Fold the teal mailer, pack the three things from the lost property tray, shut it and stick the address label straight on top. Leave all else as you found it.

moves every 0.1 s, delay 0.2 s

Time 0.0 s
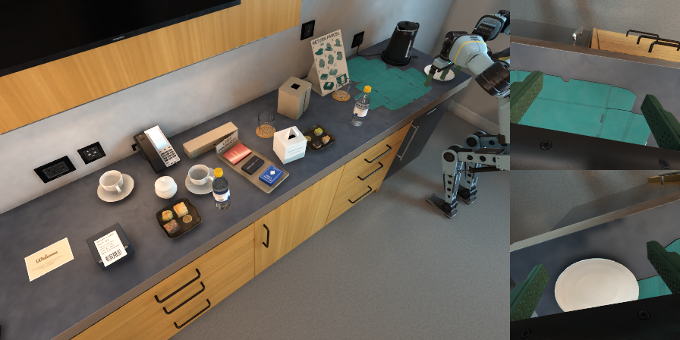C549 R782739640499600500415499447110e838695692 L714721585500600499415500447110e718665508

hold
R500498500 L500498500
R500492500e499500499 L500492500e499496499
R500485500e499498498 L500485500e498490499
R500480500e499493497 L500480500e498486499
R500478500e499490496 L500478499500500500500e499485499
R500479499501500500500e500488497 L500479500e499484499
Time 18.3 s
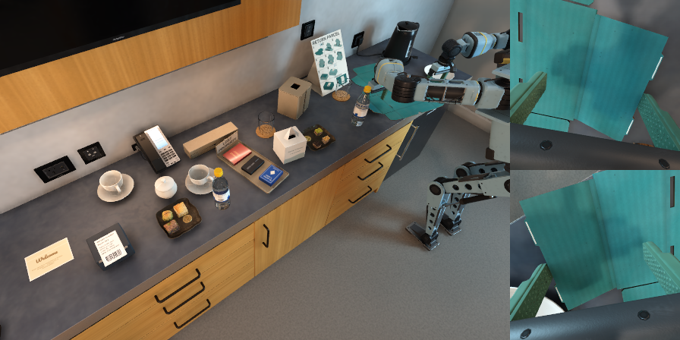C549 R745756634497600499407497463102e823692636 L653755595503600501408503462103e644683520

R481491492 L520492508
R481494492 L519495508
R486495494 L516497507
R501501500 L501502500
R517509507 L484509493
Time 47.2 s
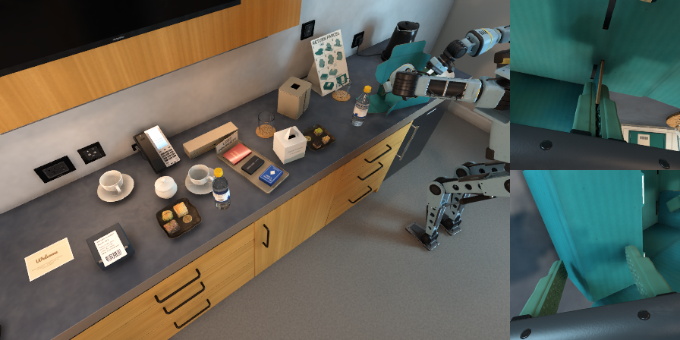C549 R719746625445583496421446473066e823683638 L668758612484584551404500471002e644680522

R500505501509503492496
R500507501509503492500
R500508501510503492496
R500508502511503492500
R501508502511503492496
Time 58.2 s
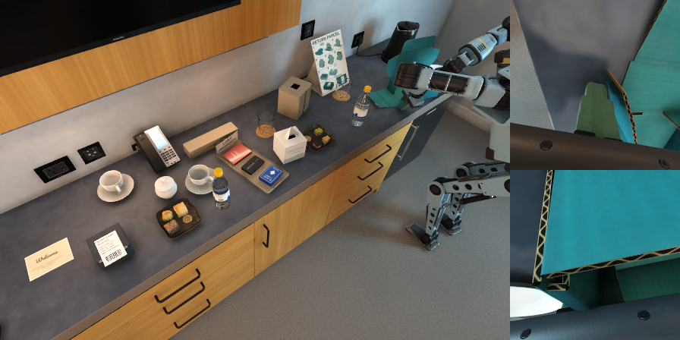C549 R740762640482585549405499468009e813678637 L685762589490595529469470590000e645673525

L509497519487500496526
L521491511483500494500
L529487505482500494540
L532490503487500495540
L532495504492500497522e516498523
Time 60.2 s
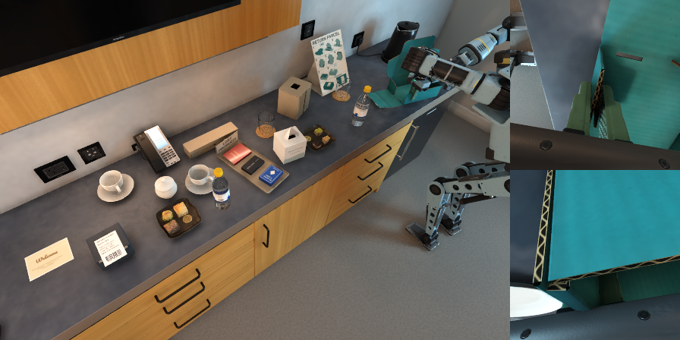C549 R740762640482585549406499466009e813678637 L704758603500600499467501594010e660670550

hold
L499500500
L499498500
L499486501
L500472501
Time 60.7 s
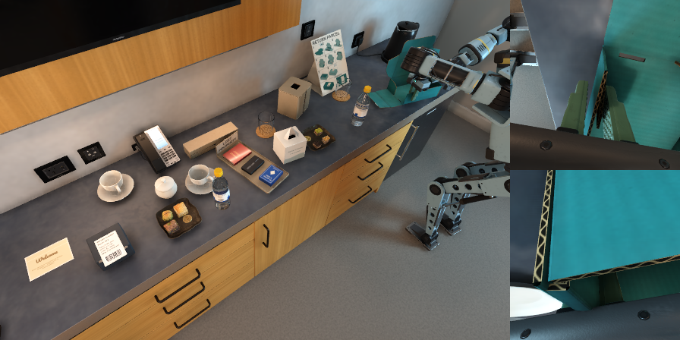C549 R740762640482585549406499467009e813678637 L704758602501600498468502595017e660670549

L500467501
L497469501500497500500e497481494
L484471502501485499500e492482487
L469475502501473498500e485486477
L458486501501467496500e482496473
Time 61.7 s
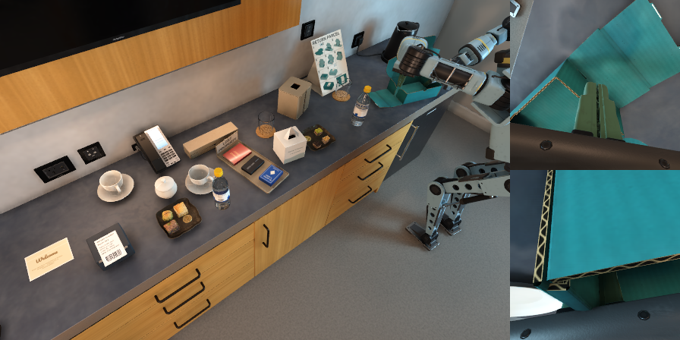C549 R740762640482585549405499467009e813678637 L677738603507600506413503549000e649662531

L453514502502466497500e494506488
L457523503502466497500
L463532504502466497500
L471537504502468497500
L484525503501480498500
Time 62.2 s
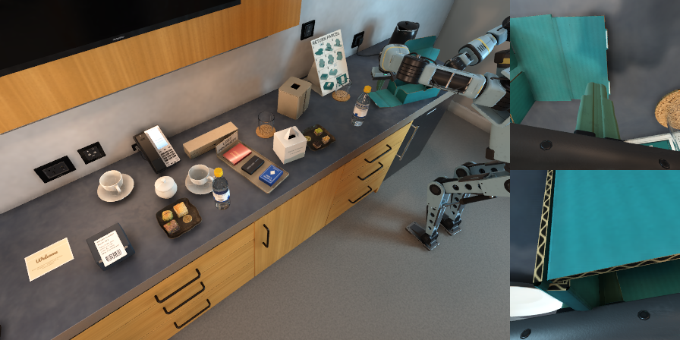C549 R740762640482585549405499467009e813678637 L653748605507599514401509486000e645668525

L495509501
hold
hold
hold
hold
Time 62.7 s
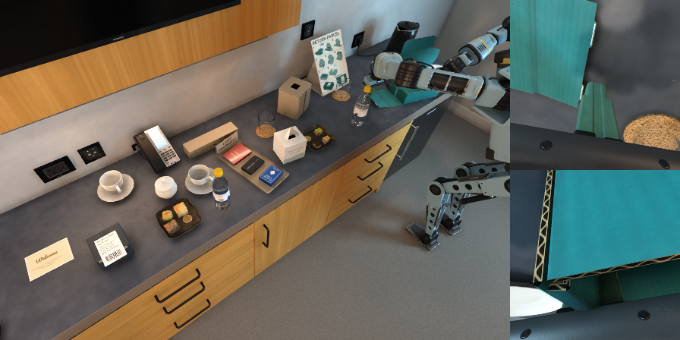C549 R740762640482585549405499467009e813678637 L649754605506598516405511469000e645671525

L501500501
hold
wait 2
L503520501498499500500
L506536502497499500500e507515517
L508529504500500499500
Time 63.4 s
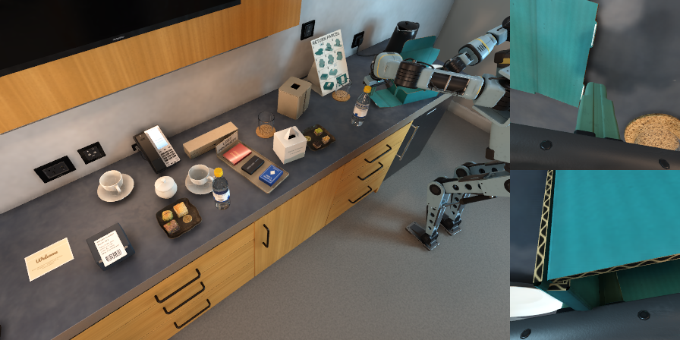C549 R740762640482585549405499467009e813678637 L649757606506599515406510469000e646673527

L508509506504501497500
L508497505504501496500
L511491505
L515480507501501497500
L520471508502501496500
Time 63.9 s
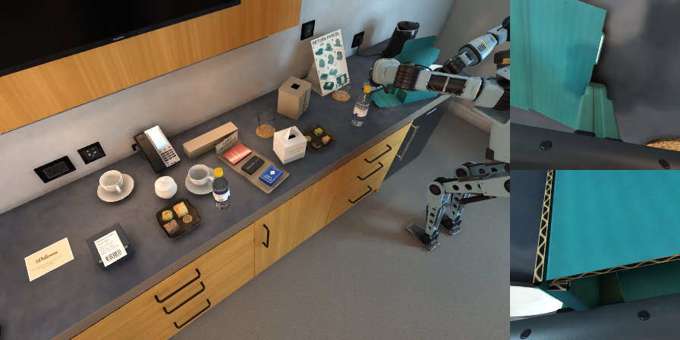C549 R741762640483586549405500468009e813678637 L652762607509598518406514469000e647676528

L526466509503502491500
L531466510504502487500e498493495
L533469511504502486500e499494496
L535472511504502487500e500495500
L533480511504502488500e501500503
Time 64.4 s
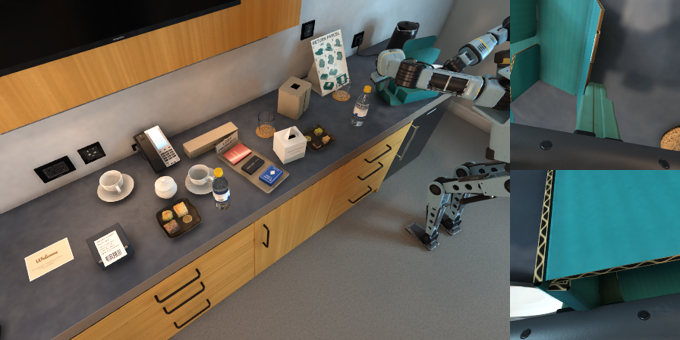C549 R741762640483586549405500468009e813678637 L666745612525594523409531473000e646671526

L530487512504502489520
L530497512504502491500
L530504512503501492540
L528512511502501493500
L523515510502500494531
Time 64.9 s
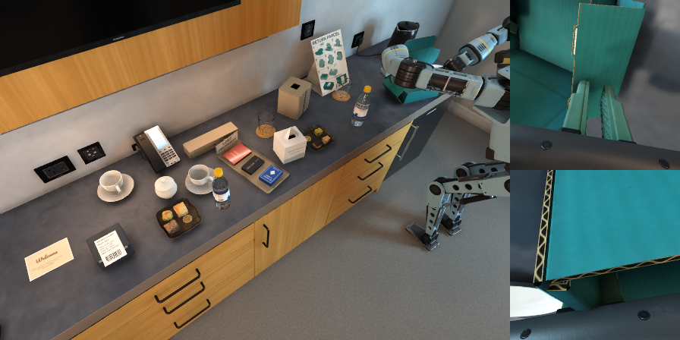C549 R741762640483586549405500467009e813678637 L683740617543586527415549478029e647673529

L517514507501498496500e504508507
L514512503499497498510e503502506
L515516502498496498500
L514520500498495499505
L509516501500496503500
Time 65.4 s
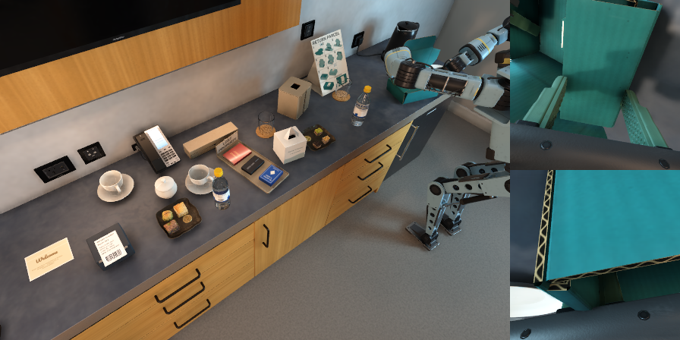C549 R741762640483586549405500468009e813678637 L692742621547583530420554475063e649676533

L502505501502497507497
L501505500502497510500
L501506500501497511500
L501507501502498511500
L500509501503498512495
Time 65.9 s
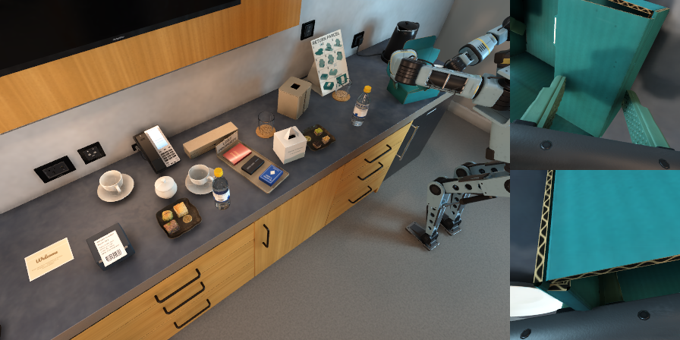C549 R741762640483586549406500467009e813678637 L694748621533588535415544471063e650672535

L499509501503497512500e508484512
L501509501503497512495
L499510501503498511500
L499511501503499510493
L498512501503499510500
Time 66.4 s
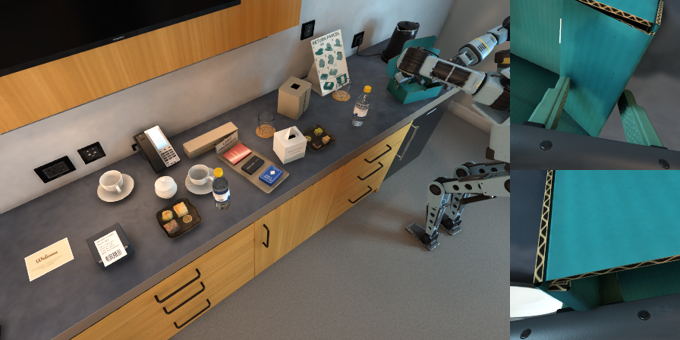C549 R741762640483586549405500467009e813678637 L693751621511590542409525468054e654665541

L499512502504499509492
L497511501503499508493
L498510501503499506492
L497509501504499506500
L497507501504500505490e502506503
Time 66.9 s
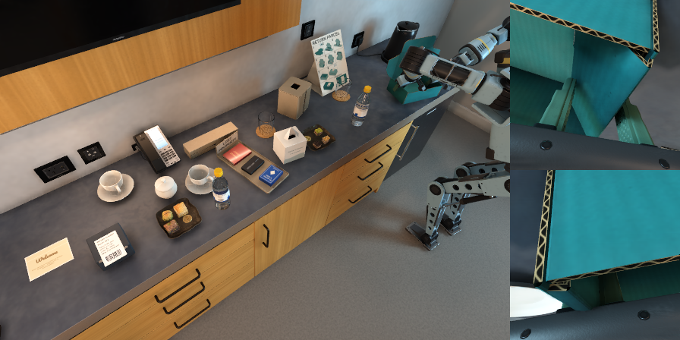C549 R741762640483586549405500468009e813678637 L691756622493588547406511467036e655667544

L495504501503500507500e502502503
L495501502502500508490e503501504
L494499502501500506490e502502503
L495497502500500502490e499502499
Le497502496
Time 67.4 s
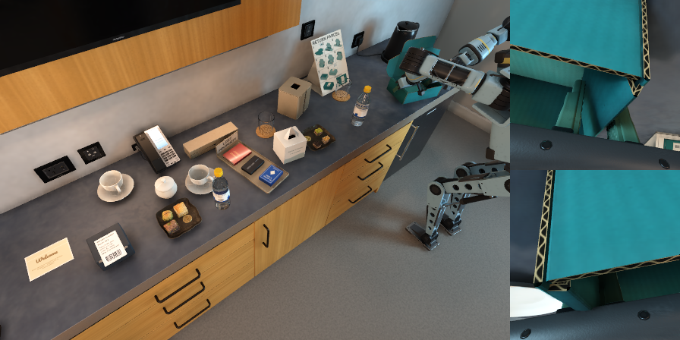C549 R741762640483585549405500468009e813678637 L689757622483584551405501467022e657669545

hold
L499499501
L499499501501500501491
L499499501501500500491
L500500501500500500493
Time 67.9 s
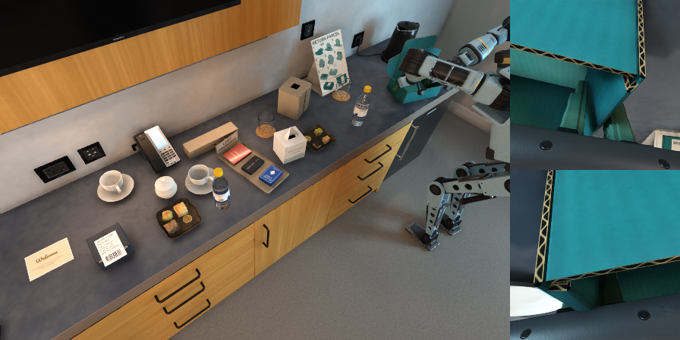C549 R741762640482585550405499468009e813678637 L688756622482584551406500467014e656669544

L501500501500500500493
L501500501500501500493
hold
L502499501500500499494
L502499501501500499495
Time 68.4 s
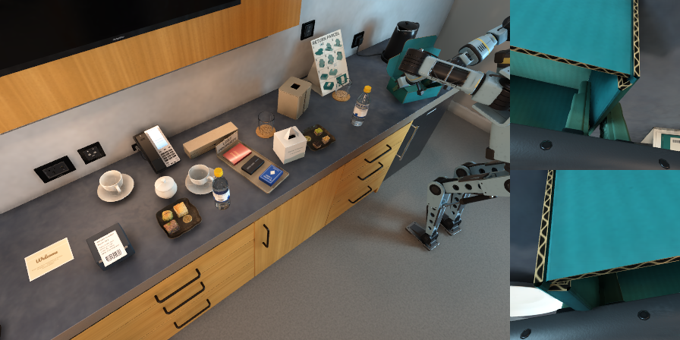C549 R741762641483585549405499468009e813678637 L688756622482584551405499467011e656669544

L502499501501500499495
hold
hold
L503500502
hold
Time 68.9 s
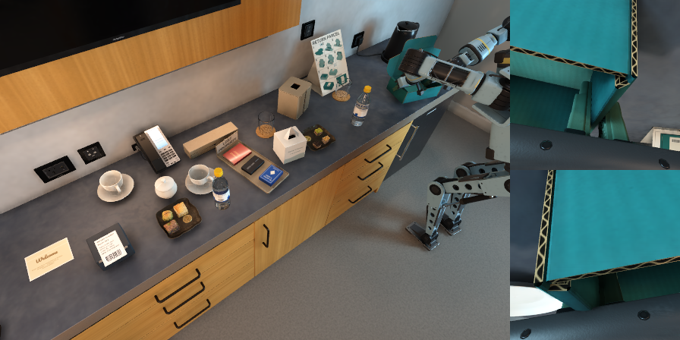C549 R741762641482585549405499468009e813678637 L688756621481584551406499467009e656669544

hold
hold
hold
hold
hold
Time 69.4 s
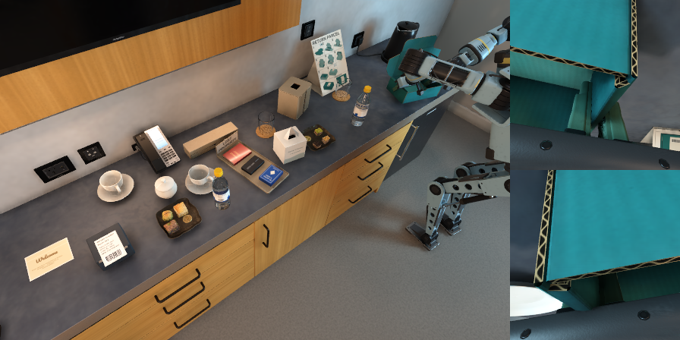C549 R741762641483585550405499468009e813678637 L688756621481584551406499467008e656669544

L503506501500500500508
L502512501499500502500
L502517500499500503508
L501522499498500504500
L501523499498500504500
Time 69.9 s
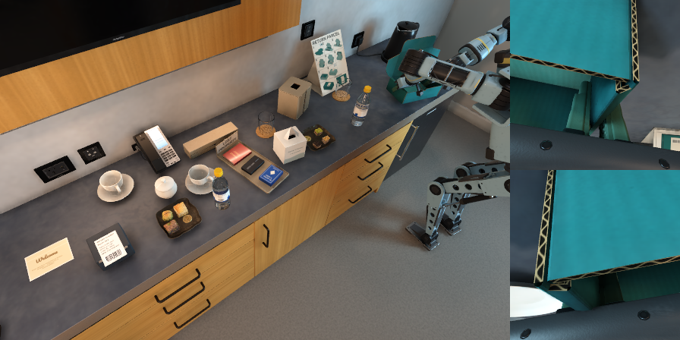C549 R741762641483586549405500468009e813678637 L687758622480584551405498468011e656670545

L501522499498499504508
L503521499e505518505
L504518501500500503508e503520502
R499501502500500500500 L499501502500500500500e500498500
hold
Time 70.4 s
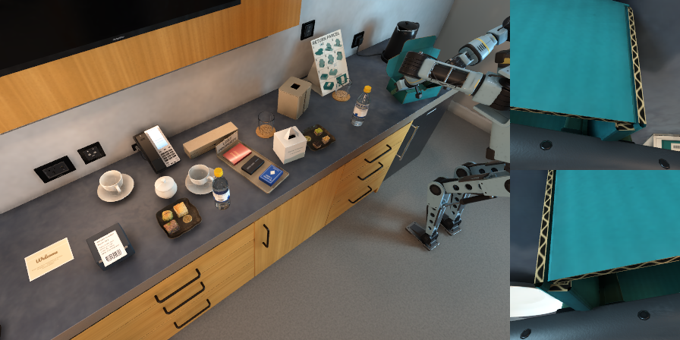C549 R741762640483586549405500468009e813678637 L687762621478585548406493468012e658675546

hold
L500503499500500502508
R500501499
L500503499500499501490
R500500499 L500502498
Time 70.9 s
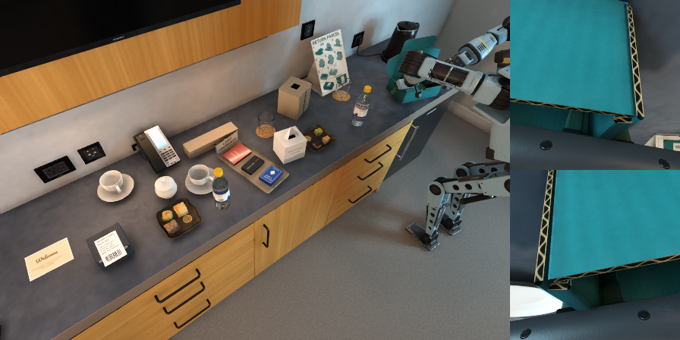C549 R741762641484586549405500469009e813677637 L687762622478585548405494468011e658673547

R499499499500500500511 L499501498500499503510
hold
hold
hold
R500499500 L500500499499499501500
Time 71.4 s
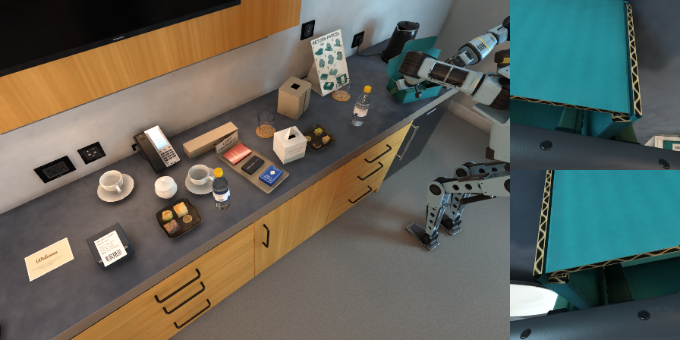C549 R741762641483586548405499468020e813677637 L687761622478585548405494468020e657673546

R500489497496500497500 L501489497495499499500
R501477495491500495500 L502477495490499497500
R501469494489500494500 L502470494488498496500
R502470493488500493500e502478500 L503471492487497495500e502474501
R501470493488501493500e501480500 L503471492487498495500
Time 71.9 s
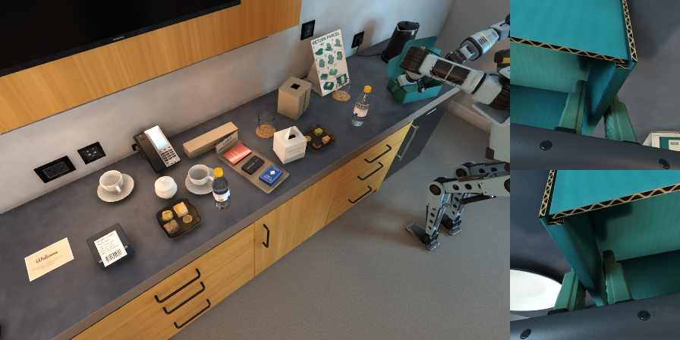C549 R741753639489591539405502468020e815671637 L688753620481591537406493467020e658666547

R500472494489501494500e499484499 L503472493488498495500
R500483496493500496500 L502482496492499497500
R500493499 L501494499
hold
R500501500500500500480 L500501500500500500480
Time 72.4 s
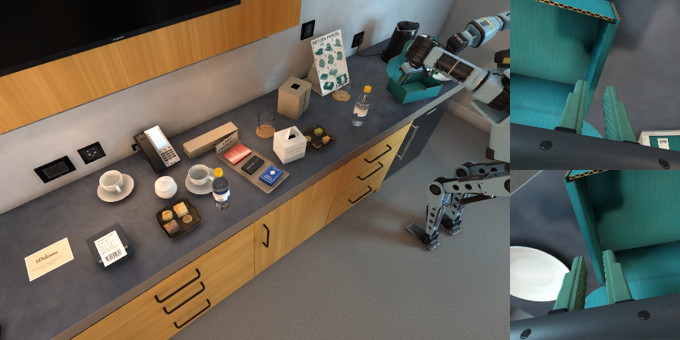C549 R741742636497597525405505468020e815664637 L689742617486597521406494466020e659658546

R500501500
hold
hold
R500501500500500499500 L500501500
R500507498500501495500 L501507498497499504500
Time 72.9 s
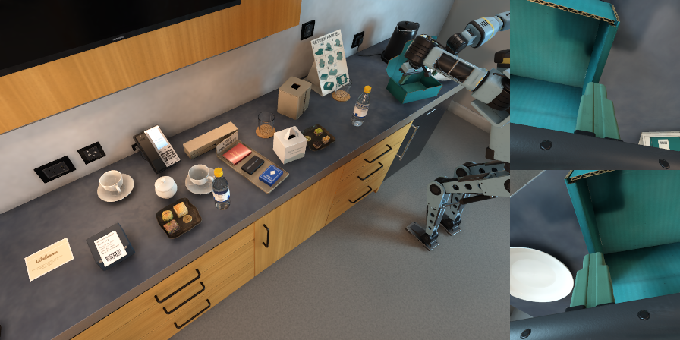C549 R742742636497597525405505468000e815664637 L689743617486597521406494466000e659658547

R500514496499502491500 L501514497494498507500
R501515497499502493500 L501516498495498505500
R501513500 L500513500
R501513500 L500516499
R501515501 L500519499
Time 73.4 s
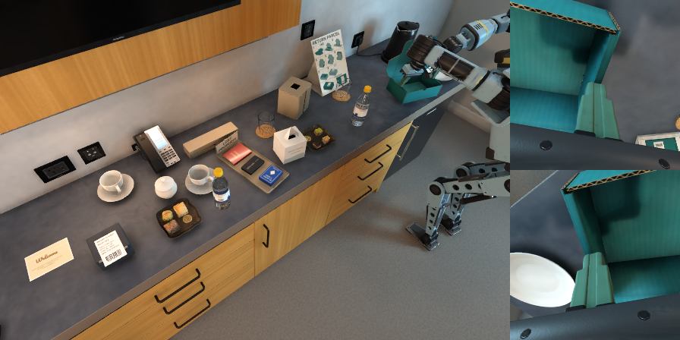C549 R741747635506597524406513470000e809667636 L690746616479597515408486464000e663659551

R501516501
L499518499
R499502502500500500500 L499502502500500500510
L499502502500500500505
R499502502
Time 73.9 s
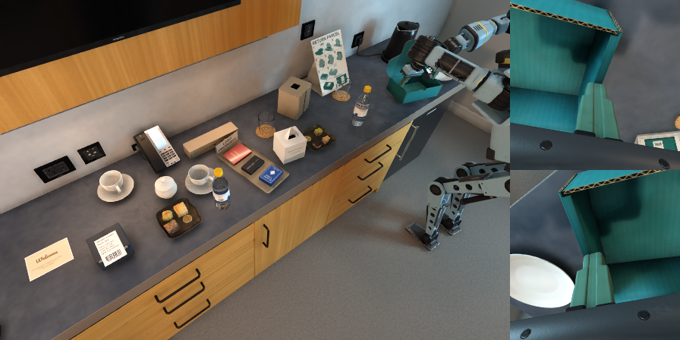C549 R741747635506597525406514470000e809668636 L690746616478596515408485464000e663660551

L500502500500500499500
hold
hold
R506482500 L499483496
R515464499499500500500 L498463492e493477487
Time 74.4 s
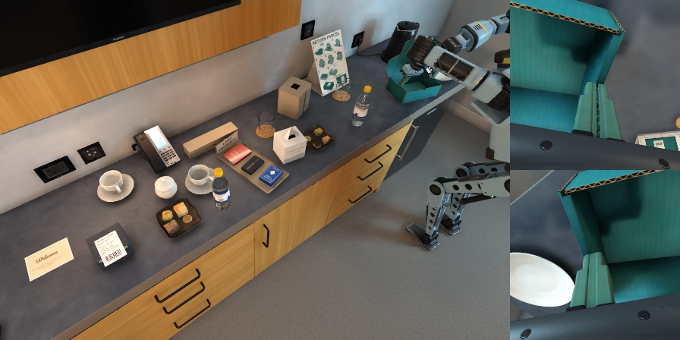C549 R741747636506597525406514470000e809668636 L690746617479596516408485464000e663660551

R530464501496498501500e513483502 L496449491500503500500e492469482
R543478502493495501500e552488507 L495448490498507499500e493470479
R549485504491494502500e561493506 L491450488497508499500
R549485505490494502536e560493501 L488451485498508499500
R548485503491494502500 L482460476498508499500
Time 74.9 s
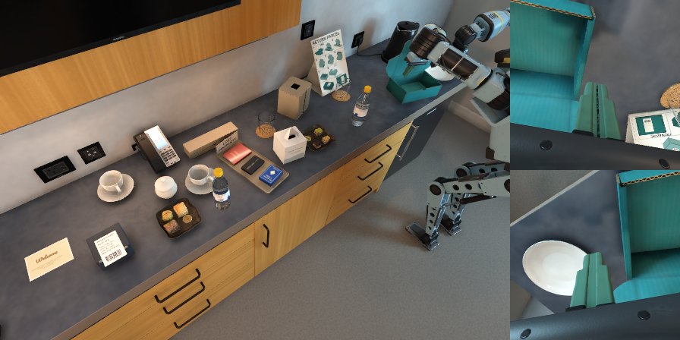C549 R758733636504598517407510464000e830659638 L687722611481597515405486471000e658646541

R548486502491494501500 L476471466497508499500
R548484503491494501500 L472480460498508499500
R545485504492494501500 L470489458498508499500
R528491502495496500500 L469496457497507499500
R509497500 L469499456497507499540
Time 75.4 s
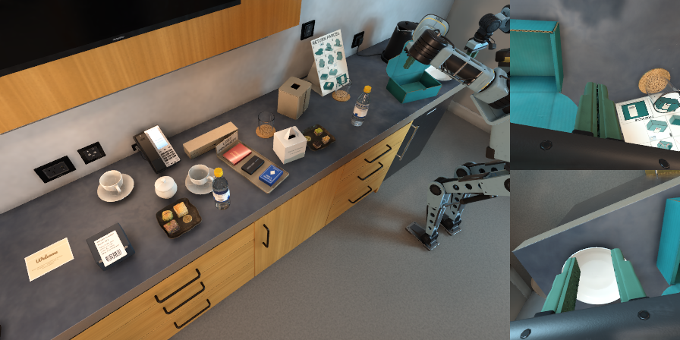C549 R782725638499600502412501453036e855659635 L676708595485598515402487485000e650641523

L469501456498508499540
R499500501 L468501456498508500540e491524448
Re499499501 L469500456497508500540
L469500455497507499540
L469499456498507499540e503526452
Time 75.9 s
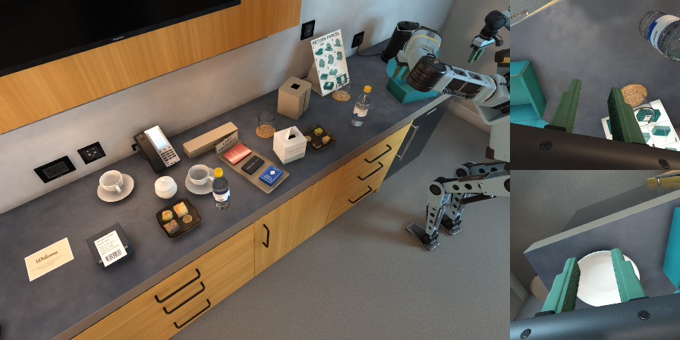C549 R786724638500600499413500451036e863659633 L658707569489599512401489502045e642653489

L469501456497508499540e505530455
L469500456497508500500
L469500456498507500500
L469501456498507500500
L469500456497508500500
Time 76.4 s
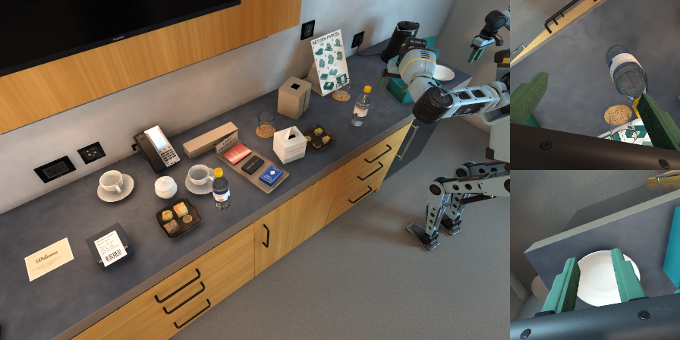C549 R786723638500600500413500451036e863659633 L642707545493599510402491517100e645667464

L469500455497508499500
L469500456497508499500
L469500456497508500500
L468500456497508500500
L468501455497507499500
